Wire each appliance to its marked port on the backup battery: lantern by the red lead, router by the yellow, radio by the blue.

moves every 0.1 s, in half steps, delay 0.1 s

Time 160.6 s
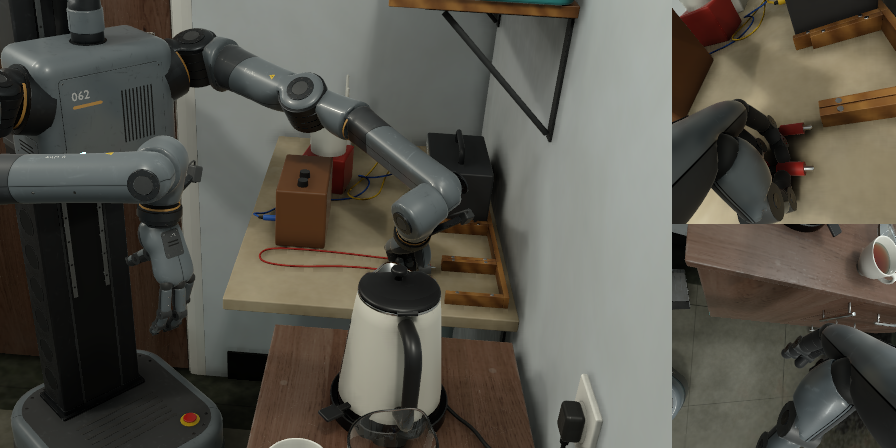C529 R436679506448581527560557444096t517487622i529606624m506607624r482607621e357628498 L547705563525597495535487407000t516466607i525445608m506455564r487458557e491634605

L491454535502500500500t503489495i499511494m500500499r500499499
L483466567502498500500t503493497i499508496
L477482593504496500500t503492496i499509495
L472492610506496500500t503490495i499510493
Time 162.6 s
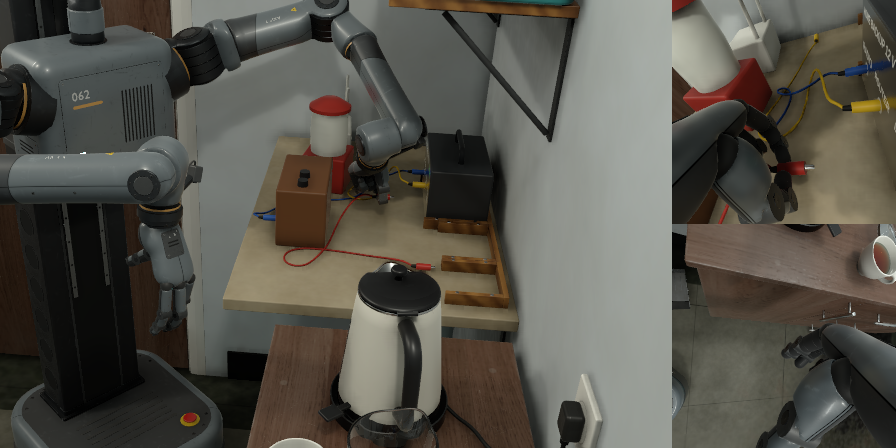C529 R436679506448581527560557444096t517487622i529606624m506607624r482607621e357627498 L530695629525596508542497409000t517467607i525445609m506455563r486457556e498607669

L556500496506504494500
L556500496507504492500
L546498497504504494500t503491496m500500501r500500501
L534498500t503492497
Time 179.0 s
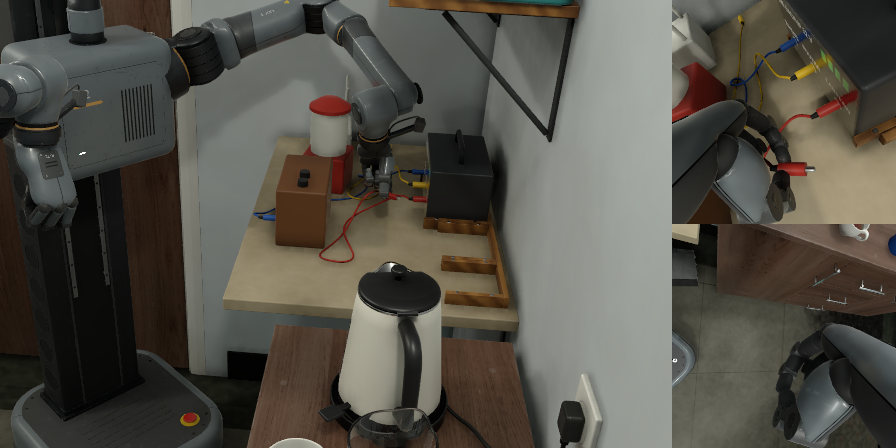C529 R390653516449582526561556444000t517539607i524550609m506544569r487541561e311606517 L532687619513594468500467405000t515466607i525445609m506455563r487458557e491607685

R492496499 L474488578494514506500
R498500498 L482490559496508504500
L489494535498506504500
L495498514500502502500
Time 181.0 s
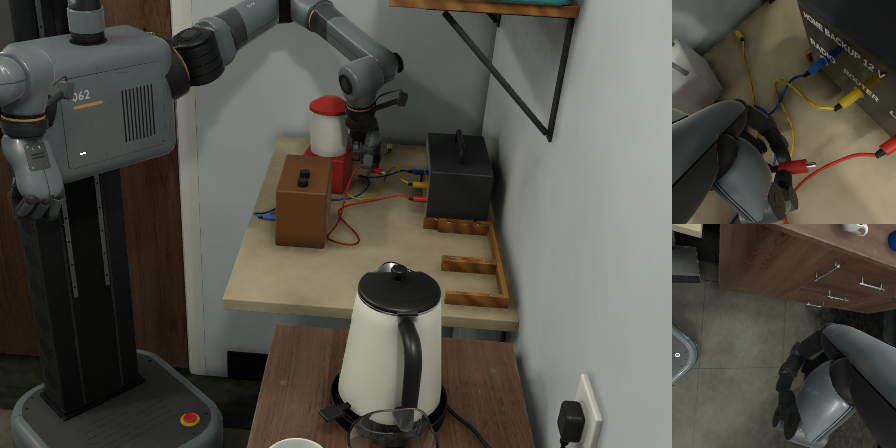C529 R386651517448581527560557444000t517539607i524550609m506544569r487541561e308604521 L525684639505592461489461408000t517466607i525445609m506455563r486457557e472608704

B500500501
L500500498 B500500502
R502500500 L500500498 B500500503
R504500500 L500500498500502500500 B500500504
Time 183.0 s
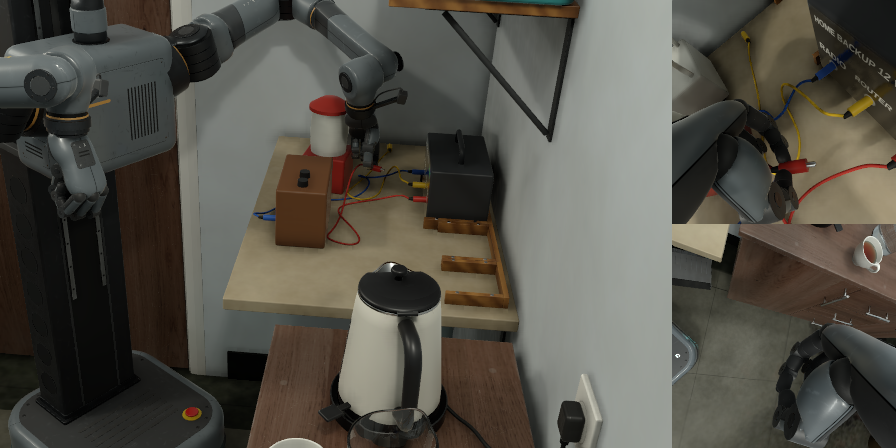C529 R401651519445581519568557453000t517539607i524550608m506544569r487541561e323605510 L525684642505592461491462408000t518466607i525445609m506455563r486457557e473607707

L504500470500506500500 B500500517
R502500500 L504500468500506500500 B500500517
R502500500i500499499 L502500466500506500500t504483491 B500500518
R502500500 L503500464500508498500 B500500518
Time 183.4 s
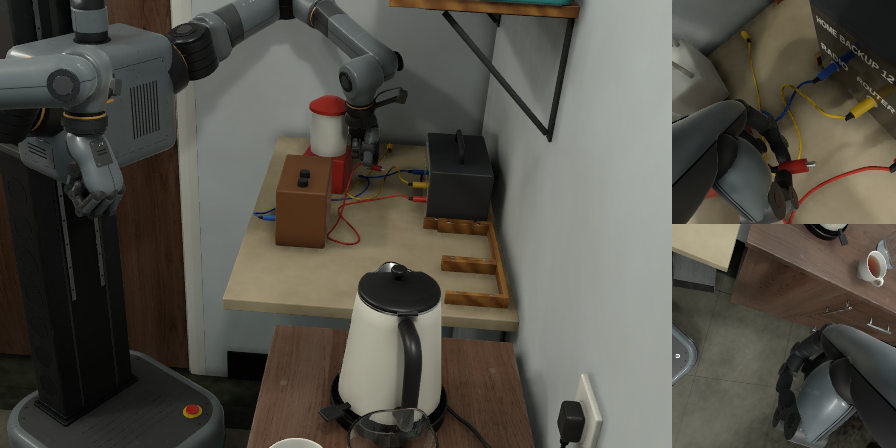C529 R408651521444581516570557457000t517539607i524550608m506544569r487541561e331606507 L525684643505592461492461408000t518466607i525445609m506455563r486457557e473607709

R502500500 L505498464500508498500 B500500519
R502500502500498500500 L505498464500506500500e524492472 B500500519
R502500502 L505500462500506500500 B499500520
R502500500 L505500460498508500500 B499500521
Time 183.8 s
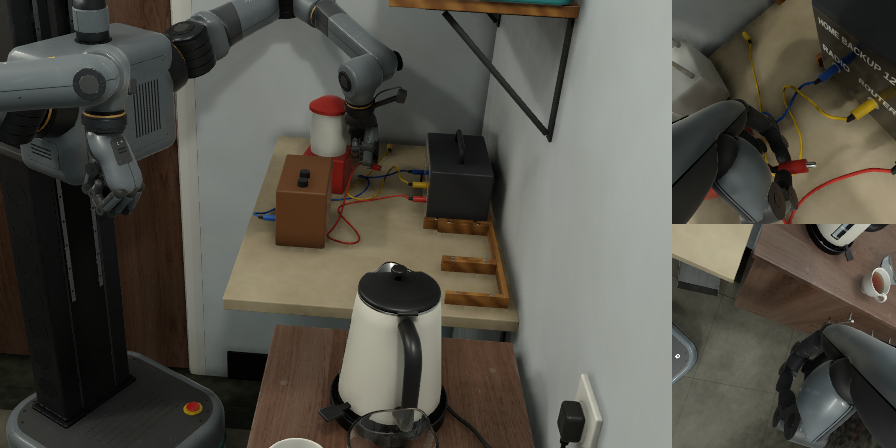C529 R414651523443581513573557461000t517539607i524551608m506544569r487541561e337606504 L525684644506592461492462408000t517466607i525445609m506455563r486457557e474606709

R502498500 L503500462500508500500 B500500522
R502498502 L505500460500508500500 B500500522
L507500456500508500500 B500500521
L505500454500510500500 B500500522
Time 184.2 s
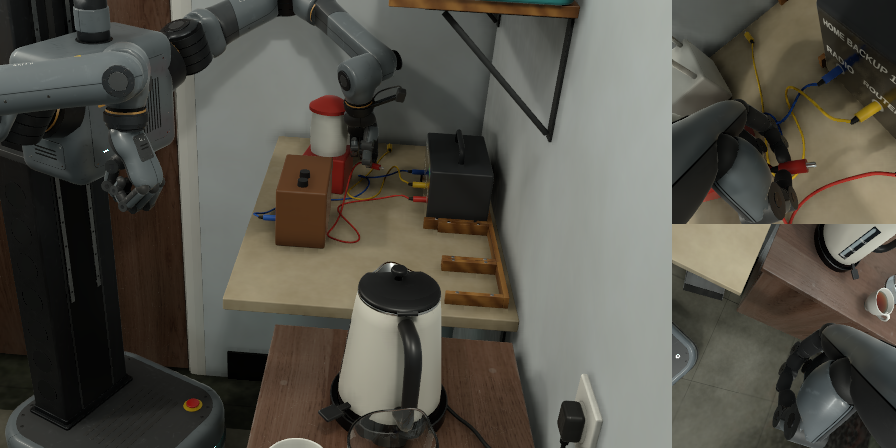C529 R421651526442581509575557467000t517539607i524551608m506544569r487541561e346606502 L525684645506592461493462408000t517466607i525445609m506455563r486457557e473605709

R500500500 L503498454500510500500 B500500523
L503500456500508500500 B500500523
L505500456498508500500 B500500523
R502500500 L507500454498508500500 B500500523
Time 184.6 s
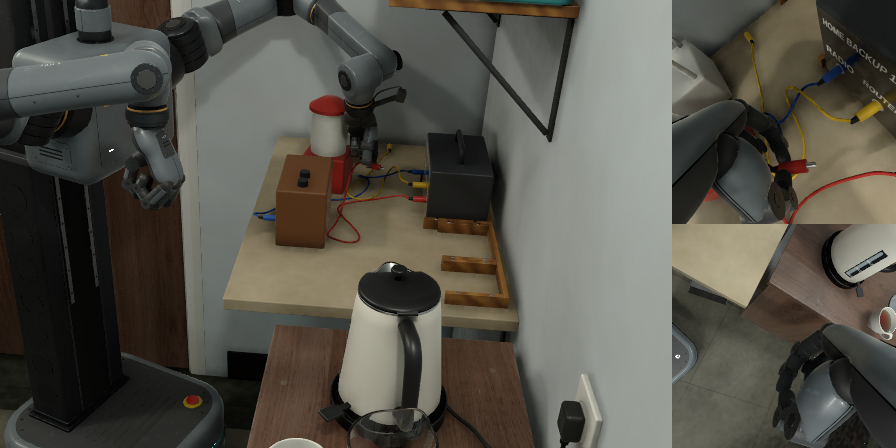C529 R428651529442581505577557472000t517539607i524551608m506544569r487541561e355606500 L525684645506592461493462408000t517466607i525445609m506455563r486457557e473605709

R502500500500498500500 L505498452500510500500 B500500524
L505498452500510498500e525496464 B500500524
R500500502 L505500452500510498500e523494466 B500500525
L505500452500510500500e523498466 B500500525
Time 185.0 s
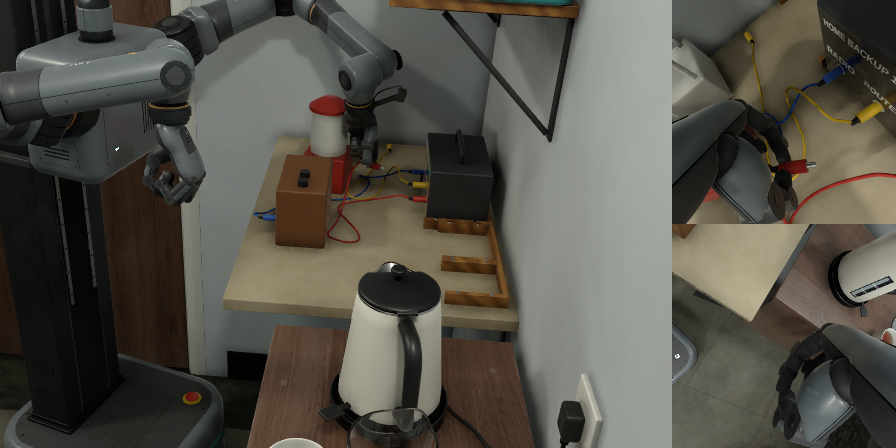C529 R436651533442581499579557479000t517539607i524551608m506544569r487541561e367607498 L525684645506592461493462408000t517466607i525445609m506455563r486457557e473604709

L505500452500510500500e523500466 B500500525
L506498450498510500500 B500500524
L508498448498510500500 B500500524
R500500500 L506500448500510500500 B500500525
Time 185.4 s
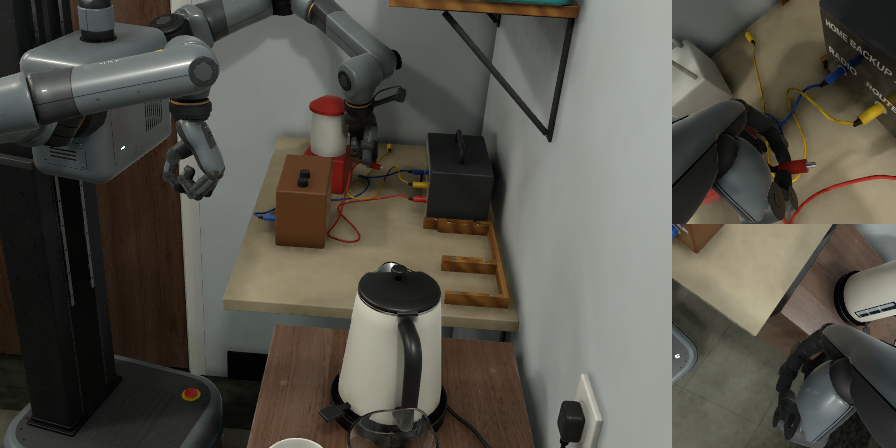C529 R442651538442581495581557484000t517539607i524551608m506544569r487541561e374607498 L525684645506592461493461408000t517466607i525445609m506455563r486457557e472604709

L506500450500510500500 B500500525
Ri500498499 L507500452500508500500 B500500525
L506500450500508498500 B500500525
L506500448500510498500 B500500525
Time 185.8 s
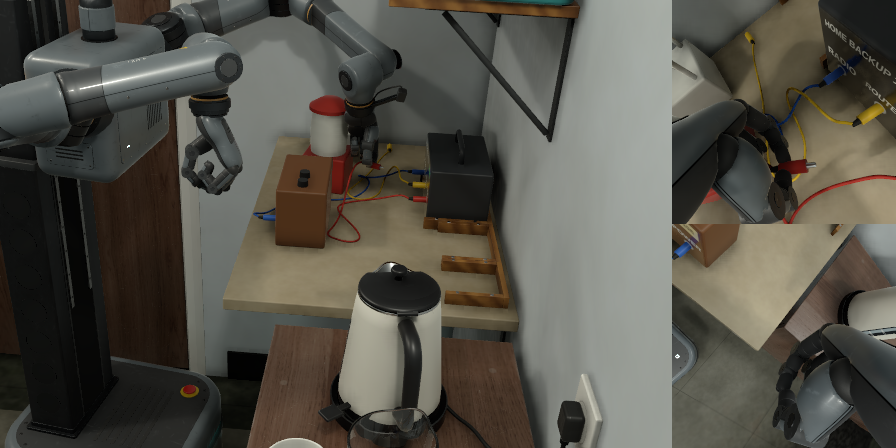C529 R448651543442581491582557491000t517539607i524551608m506544569r487541561e384607498 L525684646506592461493461408000t517466607i525445609m506455563r486457557e470605708

L506498450500510500500 B500500525
L506498450500510500500 B500500525
L506500450498510500500 B500500525
L506500450498510500500 B500500524
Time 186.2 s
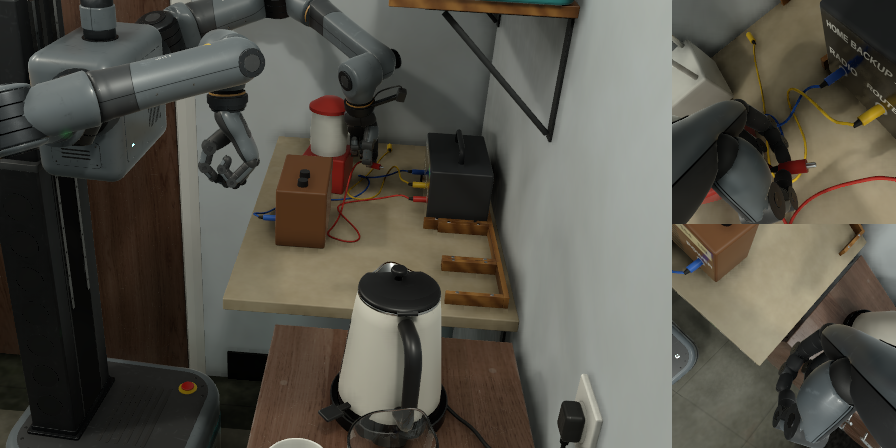C529 R455651549443581486582557497000t517539607i524550608m506544569r487541561e394607499 L525684646506592461493462408000t517466607i525445609m506455563r486457557e469606708

L506500450500510500500 B500500524
L506498450500510500500e517496459 B500500524
L506498450500510498500 B500500524
L505500452500510498500 B500500523
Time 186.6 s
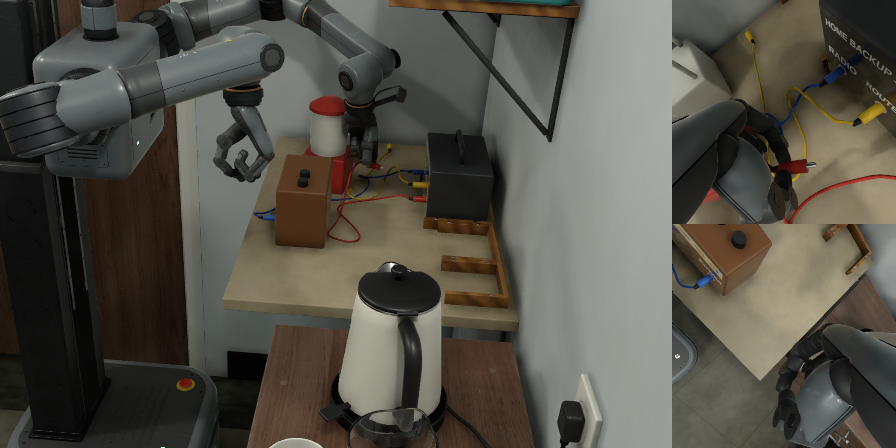C529 R460651555444581482582557503000t517539607i524550608m506544569r487541561e404607500 L525684645506592461493461408000t517466607i525445609m506455563r486457557e467607706

R498500500 L505500452500510500500 B499500523
L505500452500508500500 B499500523
L505500454500508500500 B500500523
R498500498 L505498454500510500500 B501500522
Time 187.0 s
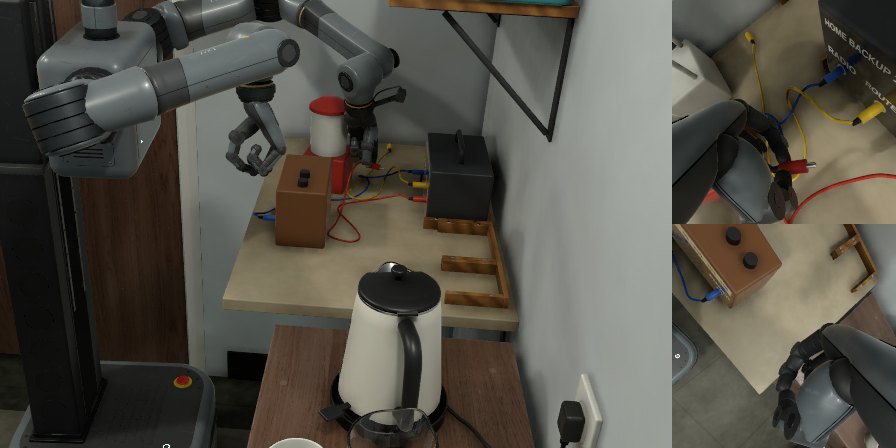C529 R465651561446581478582557509000t517539607i524550608m506544569r487541561e412607502 L525684645506592461493462408000t517466607i525445609m506455563r486457557e464608705

R500500498500502500500 L507500454498510500500 B500500521
L507500454498508500500 B500500521
L503500456500508498500 B500500521
R498500498 L503498456500508498500 B500500521
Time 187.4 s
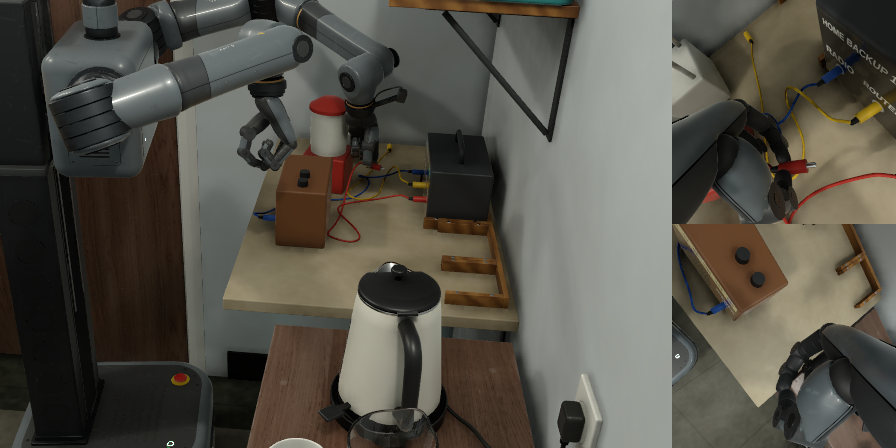C529 R469651566447581475581557514000t517539607i524550608m506544569r487541561e420606505 L525684645506592461493461408000t517466607i525445609m506455563r486457557e462609703

L505500458500508500500t504483492i499518486 B500500520
R498500498 L505500458500508500500 B500500519
L505500458500508500500 B500500518
R498500498t500501499i500499499 L505498460500508500500 B500500518
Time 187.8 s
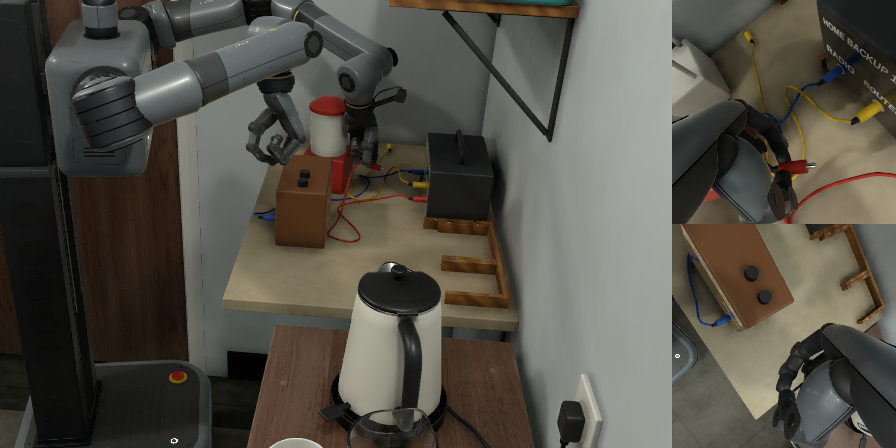C529 R472651572449581472580557519000t517539607i524550608m506544569r487541561e427606508 L525684645506592461493462408000t517466607i525445609m506455563r486457557e460610701

L505498462500508500500 B500500518
L503500464500506498500 B500500517
R498498500500502500500 L502500466500506498500 B500500516
R498498498 L504500466498508500500 B500500516
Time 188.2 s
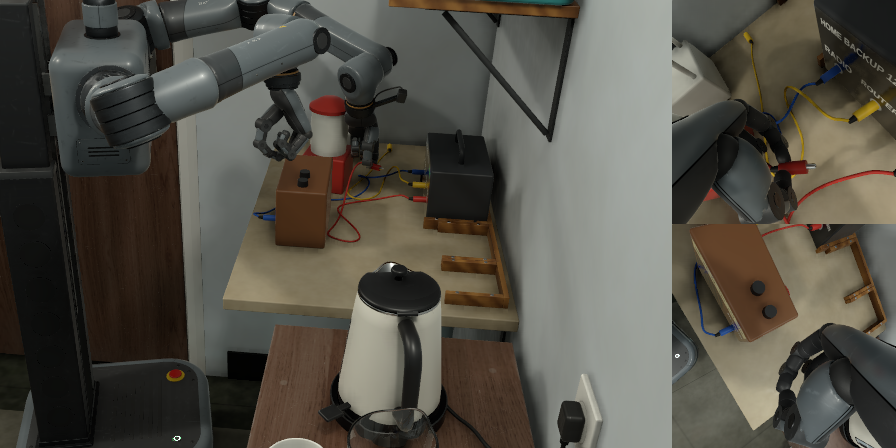C529 R475651577450581469579557523000t517539607i524551608m506544569r487541561e432606511 L525684644506592461492462408000t517466607i525445609m506455563r486457557e458611699

L504500466498508500500 B500500515
R498500498 L504500468500506500500 B500500514
L502500468500506500500 B500500513
R498500496i500498500 L502500470500506500500 B500500513
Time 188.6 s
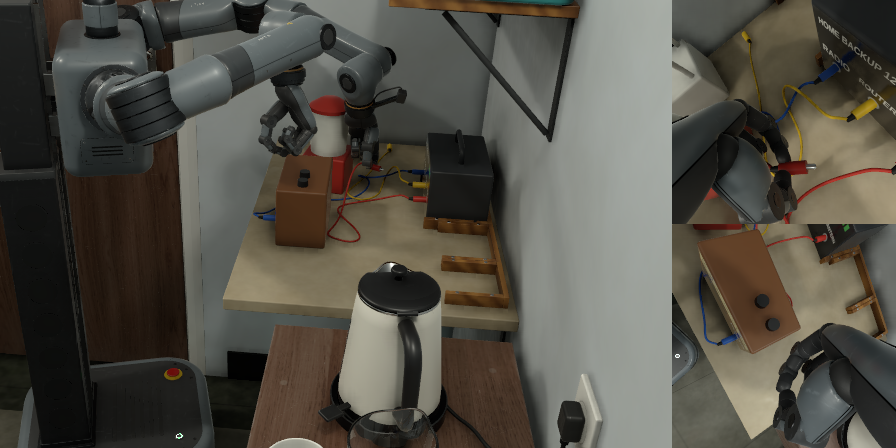C529 R477651581452581467578557526000t517539607i524551608m506544569r487541561e438606514 L525684643505592461492461408000t517466607i525445609m506455563r486457557e455613696

Rt501502500 L504498472500504500500 B500500512
R498500498500502500500 L504498474500504500500 B500500511
L502500476500506500500 B500500511
R498500498 L502500478 B500500510
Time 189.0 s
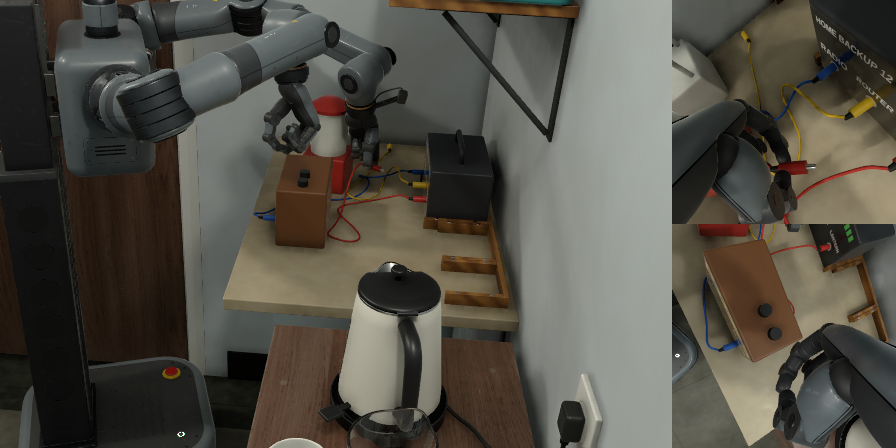C529 R478651584453581466577557529000t517539607i524550609m506544569r487541561e440605515 L525684643505592461492461408000t517466607i525445609m506455563r486457557e454614694

L502500478500504498500 B500500509
R498500498 L501500480500504498500 B500500508
L501500482500504500500 B500500508
R498500498500502500500 L501498482 B500500507
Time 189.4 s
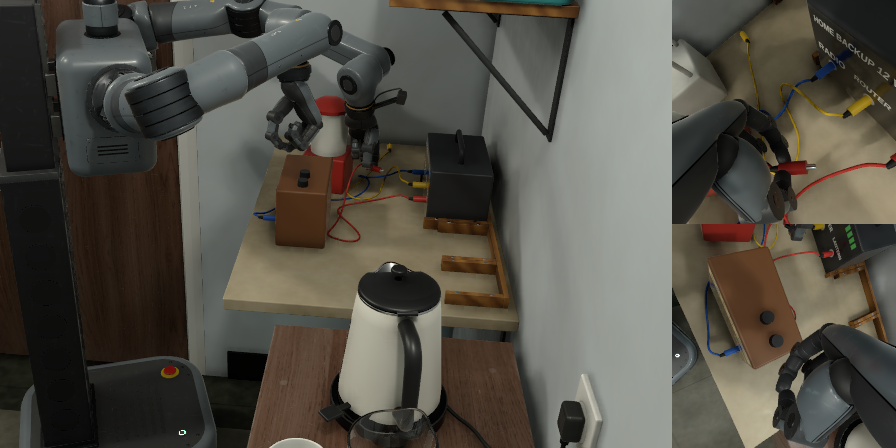C529 R479651586454581465576557531000t517539607i524550609m506544569r487541561e442605517 L525684642506592461491462408000t517466607i525445609m506455563r486457557e453614693

R498500496 L503498486500502500500 B500500506
L501500486500504500500 B500500504
R498498498 L501500488 B500500504
R498498498 L501500490500502500500 B500500503
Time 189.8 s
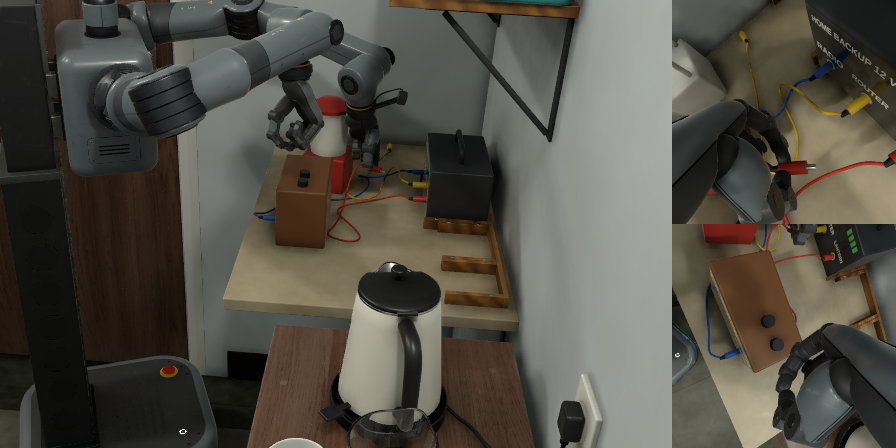C529 R479651588454581464576557531000t517539607i524550609m506544569r487541561e443604518 L525684641505592461490461408000t517466607i525445609m506455563r486457557e452615691

R500500498i500499499 L501500492 B500500503
R500500498500502500500 L500500494
R498500498 L500500494
R498500496t500501499 L500500494500502500500
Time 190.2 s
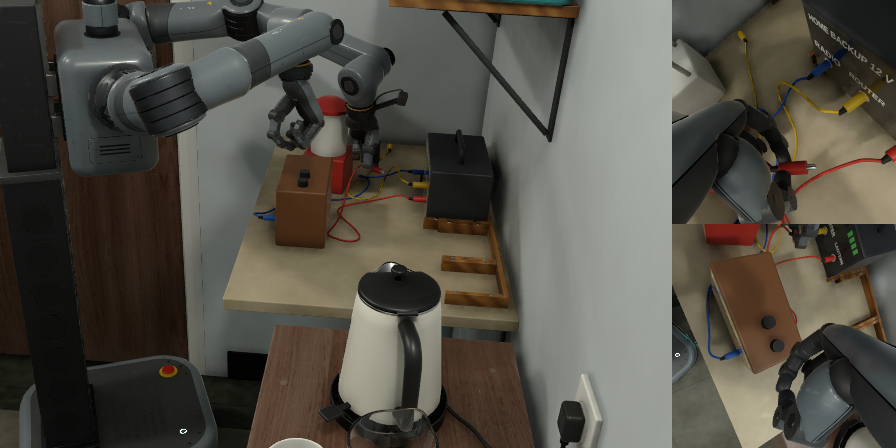C529 R479651588454581464576557531000t517539607i524550609m506544569r487541561e443604518 L525684641505592461490462408000t517466607i525445609m506455563r486457557e452615690

hold
hold
hold
hold
hold
